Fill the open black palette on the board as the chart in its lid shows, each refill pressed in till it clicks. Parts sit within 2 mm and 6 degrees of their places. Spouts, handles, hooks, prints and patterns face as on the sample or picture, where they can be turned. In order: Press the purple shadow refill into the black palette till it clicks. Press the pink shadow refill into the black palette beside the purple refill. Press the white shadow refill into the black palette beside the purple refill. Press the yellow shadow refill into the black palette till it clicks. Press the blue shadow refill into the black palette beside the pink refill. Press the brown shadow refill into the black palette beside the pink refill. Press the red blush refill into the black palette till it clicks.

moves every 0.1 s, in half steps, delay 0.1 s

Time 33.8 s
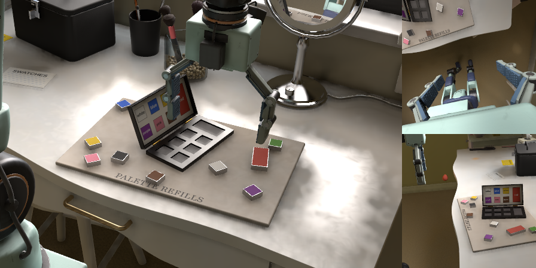C534 R511627445500600500591500459138e445525397

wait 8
B507502500
B521505500
B536508500
B544509499
B545509499
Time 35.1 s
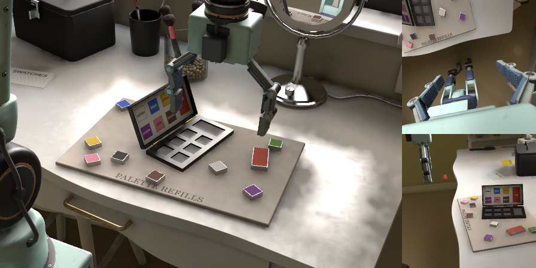C534 R513627452500600501591500459138e446525405

B535508499
B519505500
hold
hold
hold
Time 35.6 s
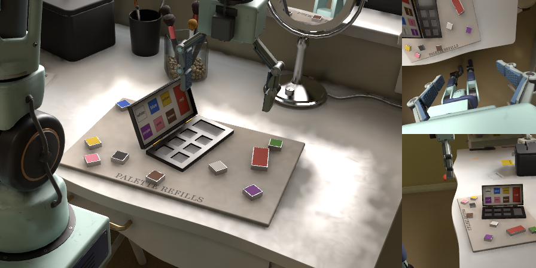C534 R516627468500600500591500459138e450525421

hold
hold
hold
hold
hold
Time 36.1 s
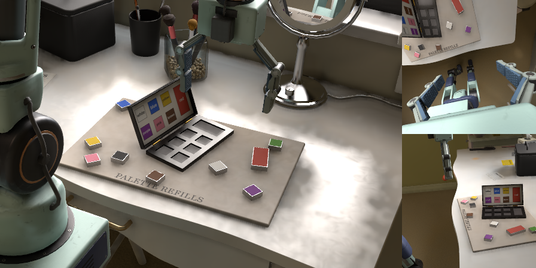C534 R516627467500600500591500459138e450525420

hold
hold
hold
hold
hold
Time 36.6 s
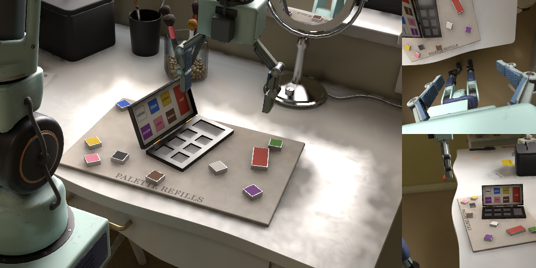C534 R516627467500600500591500459138e450525420

hold
hold
hold
hold
hold
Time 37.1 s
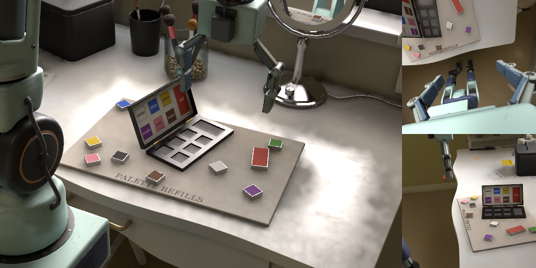C534 R516627467500600500591500459138e450525420

hold
hold
hold
R506510506500508500460
R511522514500516500460
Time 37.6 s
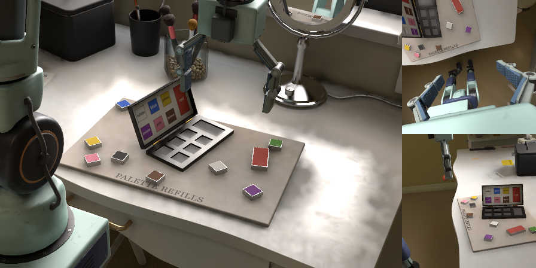C534 R516627467500600500591500459138e450525420

R521538527500522500460
R530550535500526500460
R534560543500528500460
R535562547501526499460
R534562545501526499460
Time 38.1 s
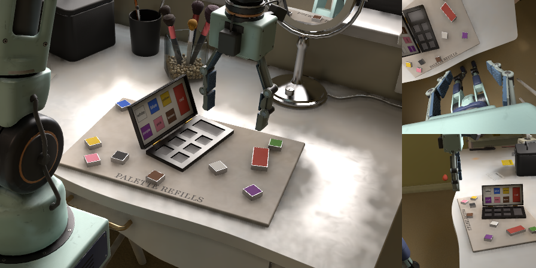C534 R522638475499600500581500441091e457528433

R532562547501526499468
R531560545501526499500
R528554540501526499500
R520538528501524499500
R511524517501520499500
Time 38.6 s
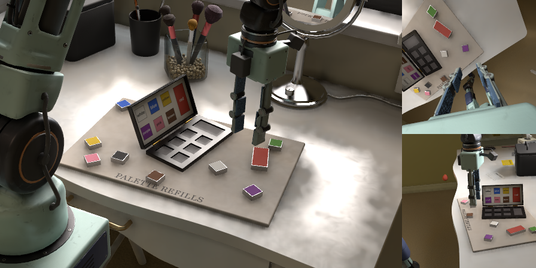C534 R531654487499600500564500423044e468537449

R504510507
R501504501500504500500
hold
hold
hold
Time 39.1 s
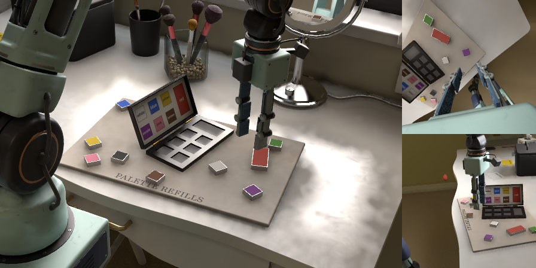C534 R532658490499600500556500417044e469539453

hold
hold
R501514501
R506534506
R511562511
R514586517
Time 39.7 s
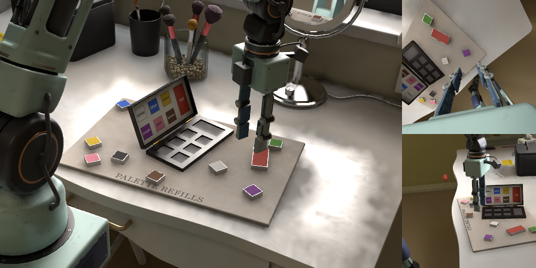C534 R533661490500600500556500417044e471541454

R515594518501498499500
R515586518
R511564511
R507542507
R504518504
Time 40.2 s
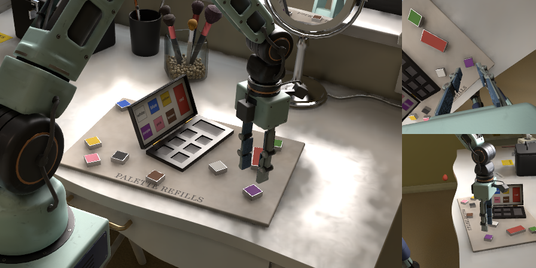C534 R536683494500600500557500418044e481553464

R499504501500500500500
hold
R500498500
R501500499
R501504501
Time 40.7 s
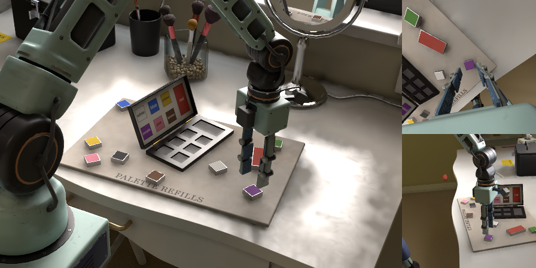C534 R537685495500600500557500418044e482554465

R501510501
R501512501
R500512500
R500510500
R500510500
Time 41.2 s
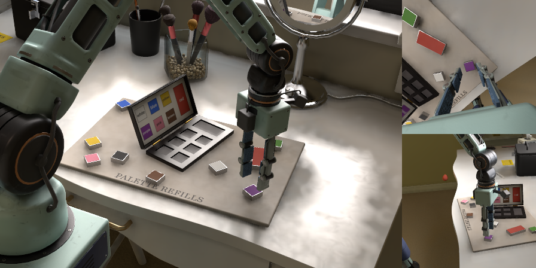C534 R537688495500600500557500418044e483556466

R500512500
R500512500
R500510500
R500510500
R500512500
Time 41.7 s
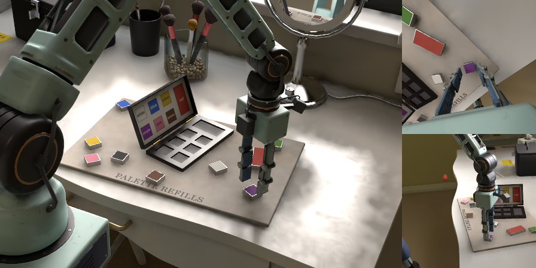C534 R537691495500600500557500418044e484557467

R500512500
R500510500
R500510500
R500512500
R500512500
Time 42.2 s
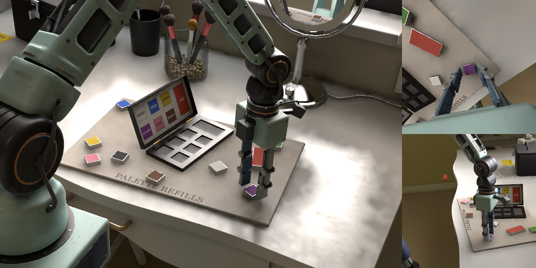C534 R537694495500600500557500418044e485559467

R500510500
R500510500
R500510500
R500500500
hold
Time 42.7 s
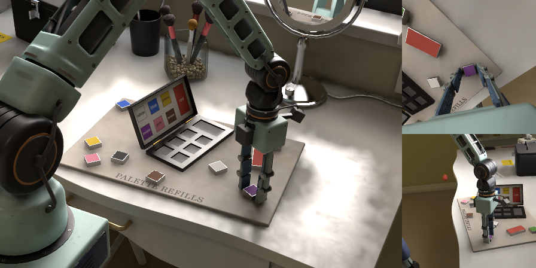C534 R537696495500600500557500418044e486560468

hold
hold
hold
hold
R501494499
R501490499
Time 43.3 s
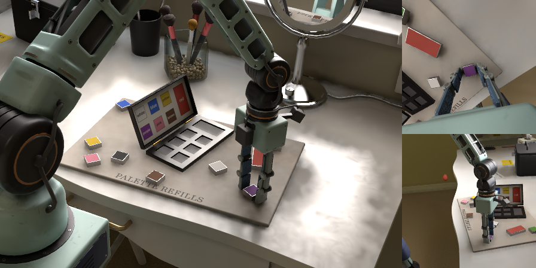C534 R537696495500600500557500418044e486560468

R500492500
R499498501499498499480
R500500500499496499500
R500500500500496500500
hold
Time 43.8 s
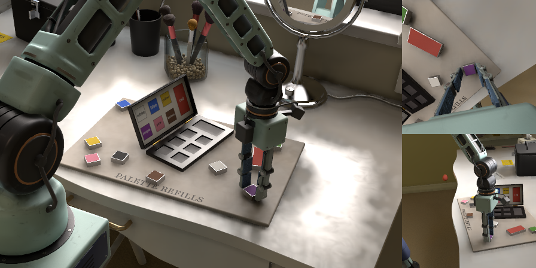C534 R537694495500600500558499419035e485559468

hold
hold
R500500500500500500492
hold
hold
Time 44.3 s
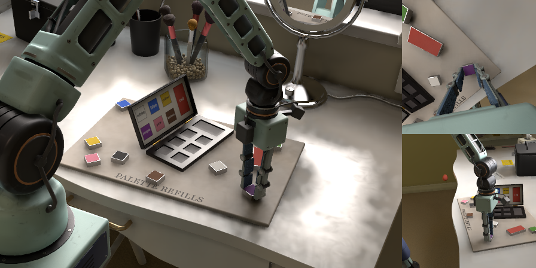C534 R537694495500600500559500419031e485559468

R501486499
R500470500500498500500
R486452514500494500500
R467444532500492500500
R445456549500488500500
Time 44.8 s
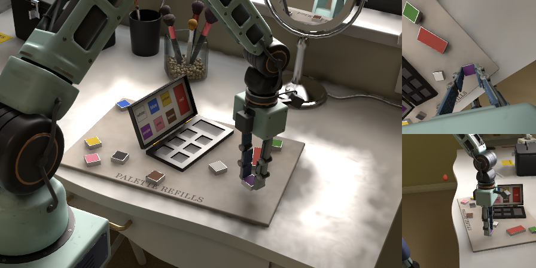C534 R535687497500600500561500421031e483556466

R428478555499486501500
R421494559499486501500
R419500558500486500500
R416508558500486500500
R419512558500486500500
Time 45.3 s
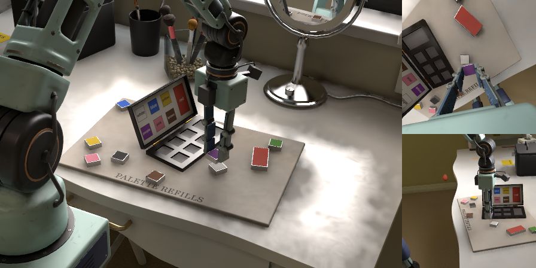C534 R515683512500600500571499429031e470551469

R426518553501486501500
R432520548501486501500
R455522531501488501500
R474520517500490500500
R491512506
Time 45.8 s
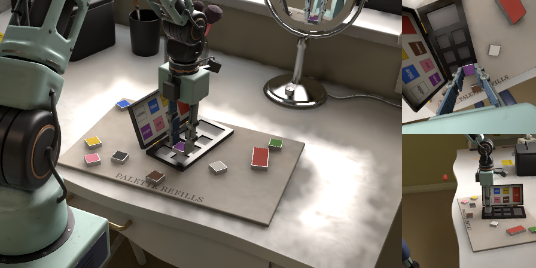C534 R498688524500600500579500438031e462554475

hold
hold
R503506497
R504512496500498500500
R503514497
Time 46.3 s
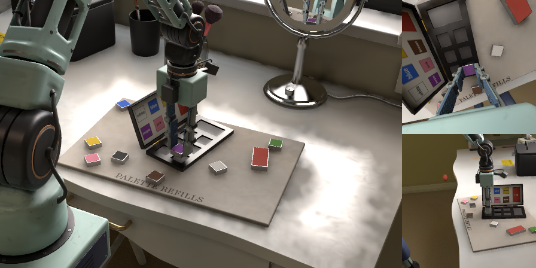C534 R498690524500600500580500440031e462555476

R501514499
R501520501
R501526501
R500518500
hold
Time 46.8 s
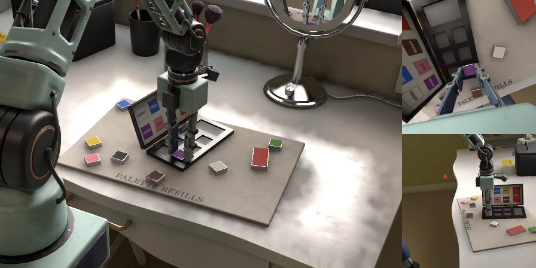C534 R498693524500600500580500440031e463557478

R500510500
R500502500
R500500500
hold
hold
R499500499500500500510
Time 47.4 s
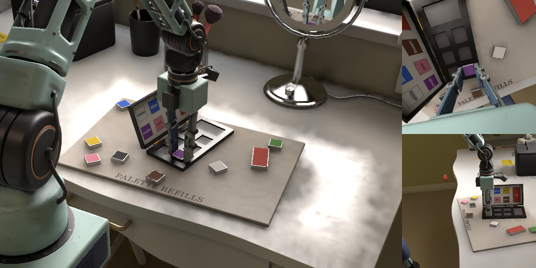C534 R498693524500600500580500440031e463557477

R499500499500500500505
hold
hold
R500494500
R497482500
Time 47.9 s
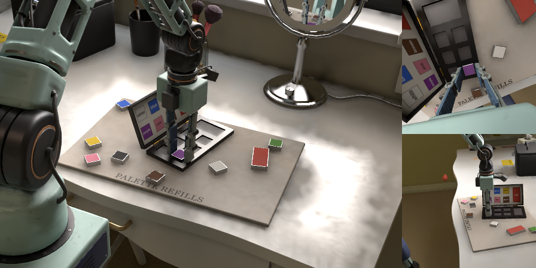C534 R498693524500600500580500440036e463557477

R479470496500504500500
R452466488500512500500
R427472486500520500505
R412480485499524501500
R410490485499526501500
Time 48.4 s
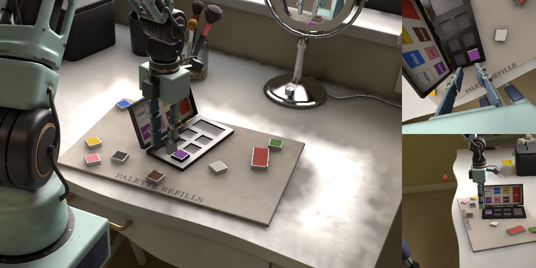C534 R486685521500600500573500432040e456550473

R410498488500526500500
R407502491500526500500
R405504492499524501500
R411508498499524501500
R419514504500526500500
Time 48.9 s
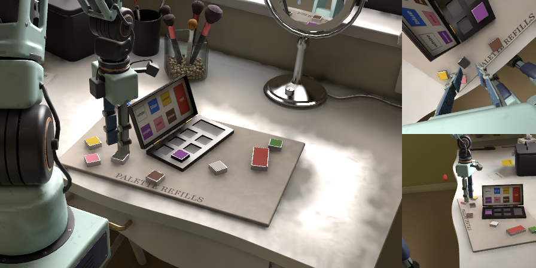C534 R460685518500600500555500416041e440546470

R436518507500524500500e450514510
R460518508500520500500
R482514507500514500500
hold
hold
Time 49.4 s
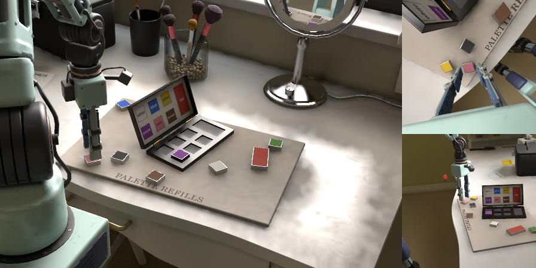C534 R448689520501600500539499408041e429548472

hold
R503512500500502500500
R504524501500504500500
R503526500
R500518500
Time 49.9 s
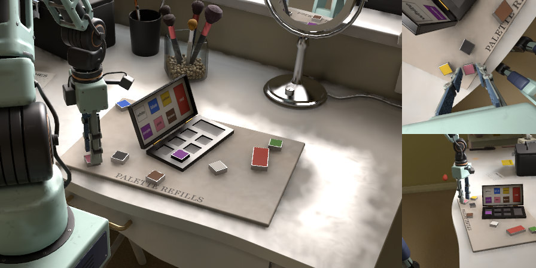C534 R449693520501600500537499407041e429550474

R500510500
R500504500500500500483
hold
R500498500500496500500
hold
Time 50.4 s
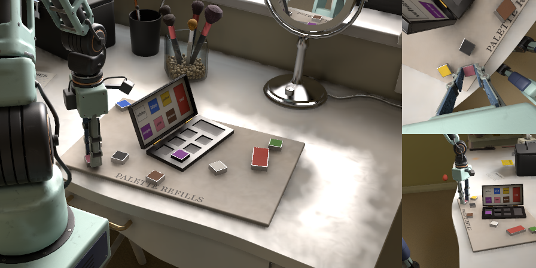C534 R449695520501600500537500407031e429552475

hold
hold
R500500500500500500490
hold
hold
R499486499
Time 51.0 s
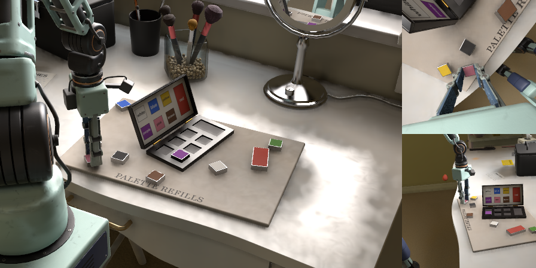C534 R449694520501600500539500408030e430551475

R501470499
R521452496500494500500
R544444496499486501500
R571456500499480501500
R590476506500478500500
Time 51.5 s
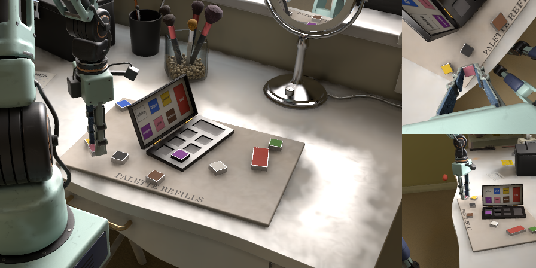C534 R453685519500600500543500410030e432546470

R598494510500478500500
R600502513500480500500
R598506516500480500500
R597508519501478499500
R597512525501478499500
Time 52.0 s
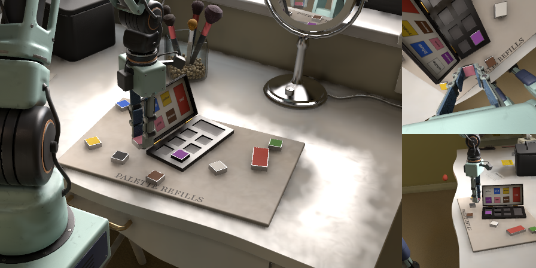C534 R479682522500600500560500420030e448548472

R593514529501480499500
R585514534500478500500
R572516536501478499500
R545518528501482499500
R520518520501486499500
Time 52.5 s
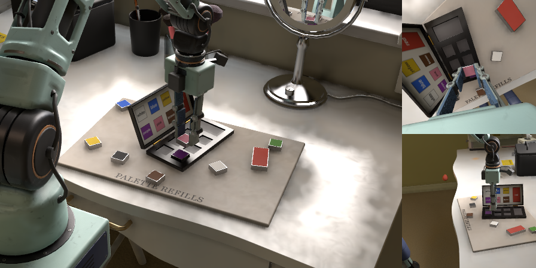C534 R503686531500600500576500435030e463558478

R506512509501490499500
R501504501
hold
hold
R499506501
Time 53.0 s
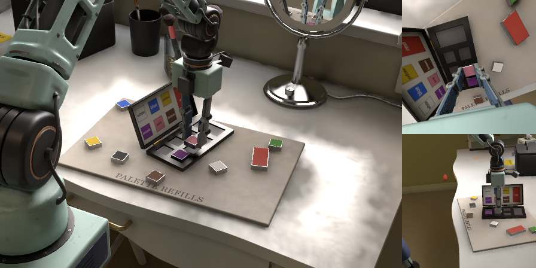C534 R506689533500600500580500441030e466561480

R499510501
R499514501
R499516501
R500522500
R500524500
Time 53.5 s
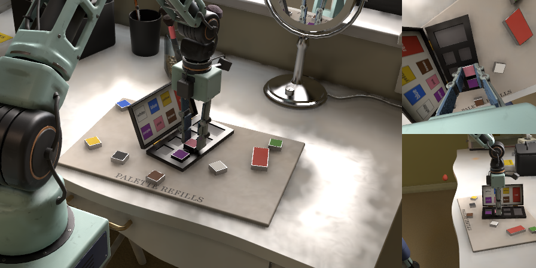C534 R505692533500600500580500440030e466563481

R500516500
hold
R499508499
R499502499
R499500499
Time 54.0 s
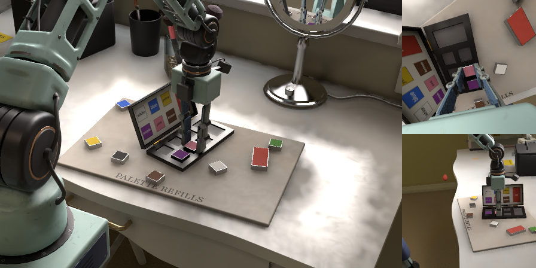C534 R505693533500600500580500440030e467564481

hold
hold
hold
R500500500500500500510
R500500500500500500505
hold
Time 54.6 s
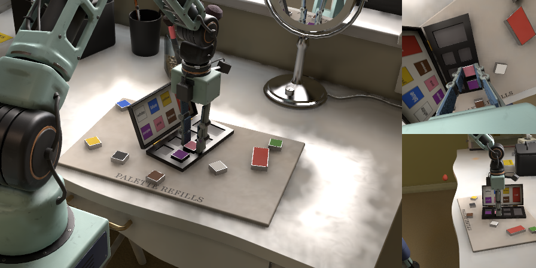C534 R505693533500600500580500440032e466564481

hold
R501494499
R503484500
R513474490500506500500
R528468478500516500500
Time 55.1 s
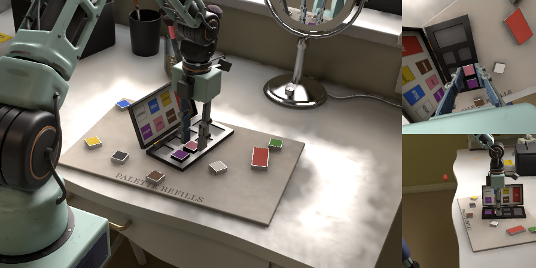C534 R506691533500600500580500440036e466563481

R541474462499522501505
R544484451499526501500
R543498446500528500500
R538508448500528500500e509494492
R528514458499528499500e507502499
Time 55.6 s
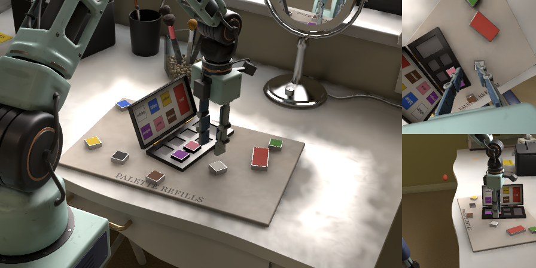C534 R516686521500600500564500423041e470558476

R516518476499524499500e506506503
R507514490500518500500e501508504
Re499504504
hold
hold
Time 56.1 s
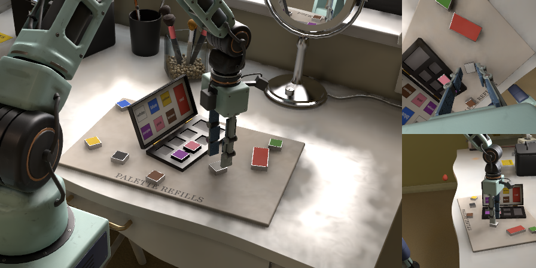C534 R520689517500600500551500414041e471559476

hold
R500512497500502500500
R501524496
R501526496
R501518499
R500510500
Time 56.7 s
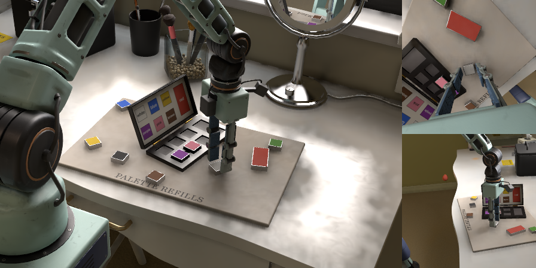C534 R520693516500600500551500414041e472561477

R499504501500500500484
R500500500500498500500
R500500500500496500500
hold
R500500500
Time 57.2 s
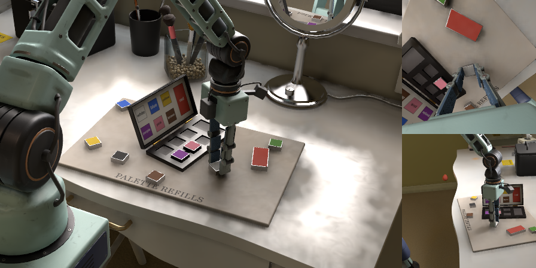C534 R520695516500600500552500415031e472562477

hold
R500500500500500500490
hold
hold
R500486500
R499472501
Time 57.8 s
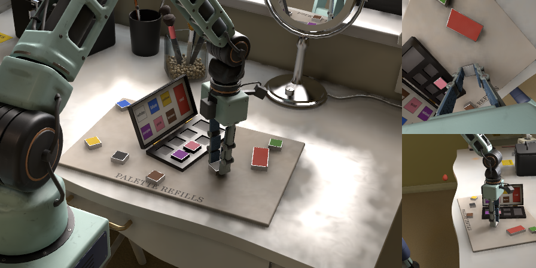C534 R520695516500600500552500415030e472562477

R486452506500492500500
R470444515500484500500
R445458527500482500500
R428482535497480500500
R422502538497478500500
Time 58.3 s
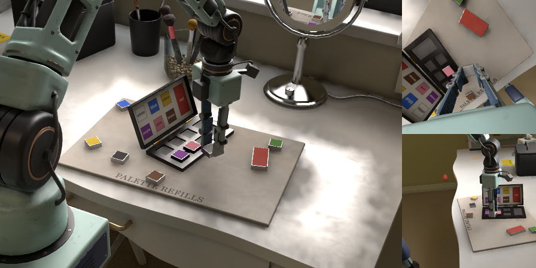C534 R513683519500600500560500420030e466555474

R421510539500478500500
R426518534501478501500
R432520531501478501500
R455520522501482501500
R474518514500484500500
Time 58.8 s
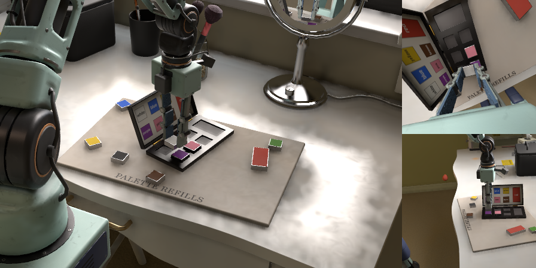C534 R493686529500600500575500434030e457555477

R489510506500490500500
hold
hold
hold
R500506503
